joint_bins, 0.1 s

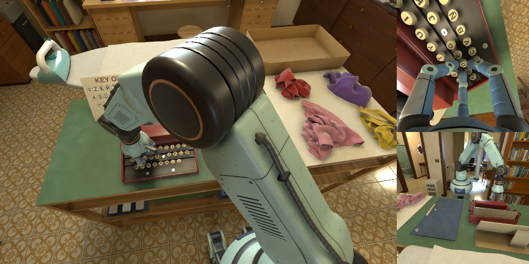R joints -44 35 98 -14 39 -66, 377 367 895, 8 0 -100, -50 86 -4, 18, tips 0 -17 146, 15 9 147, -15 9 147. Torso joints 277. Base. Head -8 56. Camera 43 200 1515, 55 -8 -83, -14 -99 0

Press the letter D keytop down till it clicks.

127 128 129 123 126 133 15 128 129 128 128 128 128 128 128 128 128 128 128 128 128 128
